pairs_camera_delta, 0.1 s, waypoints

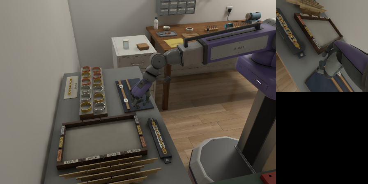R 17 71 982, 5 81 58, -81 37 -45, 2, tips 17 33 104, 18 64 105, 6 36 87, -9 32 78, -18 32 70. Base. Camera 652, -1 -83 -56

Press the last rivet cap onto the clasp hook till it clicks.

position x=-41 y=-40 z=+62 rotation rx=+1.2 ry=-11.6 rz=-9.7 thumb thumb_x=+0 thumb_y=+0 thumb_z=+0 index index_x=+0 index_y=+0 index_z=+0 middle middle_x=+0 middle_y=+0 middle_z=+0 ring ring_x=+0 ring_y=+0 ring_z=+0 little little_x=+0 little_y=+0 little_z=+1 | base forward=+1 left=+1 turn_left=+0.0
